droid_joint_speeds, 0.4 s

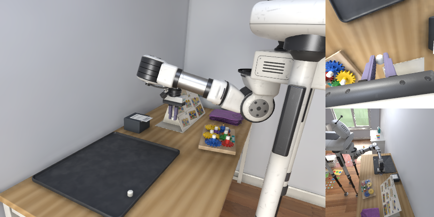R joints -32 104 99 111 80 78 8, 672 -176 133, 0 1 -100, 100 10 0, 19. Torso joints 627. Base. Camera 59 761 553, 56 -77 -32, -80 -60 5

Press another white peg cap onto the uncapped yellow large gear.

[0.60, 0.00, 0.00, -0.02, -0.02, -0.01, -0.59, 1.00, 0.000, 0.000, 0.000, 0.000]
